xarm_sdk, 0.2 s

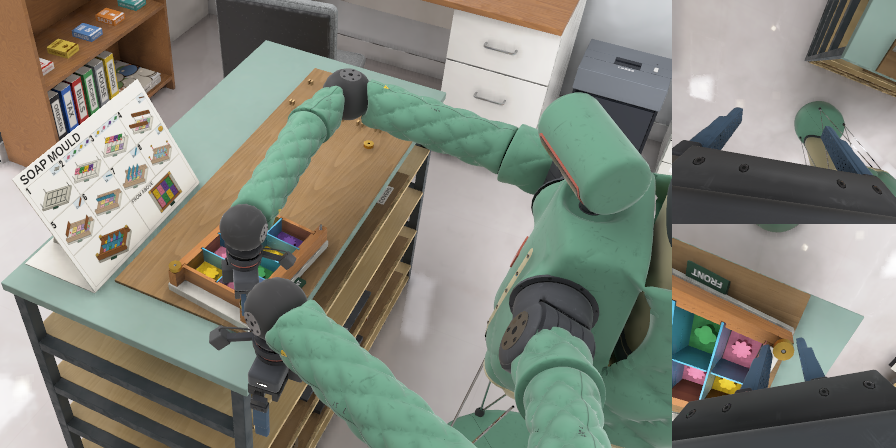R 657 207 85, 1 1 -100, -46 89 0, 35. L 467 510 263, 0 0 -100, 0 -100 0, 110. Base. Camera 202 1159 1289, 20 -70 -68, -95 -32 5
right.set_servo_cartesian([656.7, 207.4, 84.9, 179.8, 0.5, -152.8])
right.set_gripper_position(270)
left.set_servo_cartesian([466.6, 509.7, 262.9, 179.9, 0.1, 0.0])
left.set_gripper_position(850)
base.move(0.0, 0.0, 0.0)

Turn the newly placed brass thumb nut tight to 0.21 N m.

right.set_servo_cartesian([657.2, 207.2, 85.5, 180.3, 0.5, -124.4])
left.set_servo_cartesian([466.6, 509.7, 262.9, 180.0, 0.1, 0.0])
base.move(0.0, 0.1, 0.0)
